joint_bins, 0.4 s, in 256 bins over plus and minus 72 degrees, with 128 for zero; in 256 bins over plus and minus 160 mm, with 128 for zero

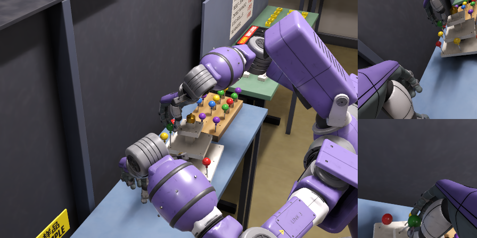R joints 144 6 -90 85 73 -102 100, 559 55 204, 0 0 -100, 91 -42 0, 19, tips 15 29 124, 24 64 125, 6 63 125, -10 43 56. L joints 142 81 -83 98 109 -79 -20, 489 360 216, 0 0 -100, -77 64 0, 42, tips 15 -18 124, 24 -75 126, 6 -75 126, -10 -41 66. Torso joints 301. Camera 50 1063 980, 36 -75 -55, -90 -44 2

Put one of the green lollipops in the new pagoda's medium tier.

127 128 128 129 127 128 129 12 128 128 128 128 128 128 128 128 128 128 128 128 128 128 128 128 128 128 128 112 128 128 128 128 128 128 128 128 128 128 128 128 128
